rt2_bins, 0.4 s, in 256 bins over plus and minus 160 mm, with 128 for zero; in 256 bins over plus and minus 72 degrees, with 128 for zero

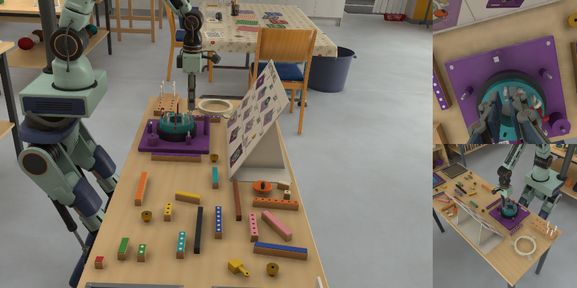R 430 -10 136, 0 0 -100, 2 -100 0, 13. Base. Camera 488 -1375 686, 2 89 -46, 100 0 4

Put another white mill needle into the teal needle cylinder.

0 103 181 144 128 128 168 218 128 128 128
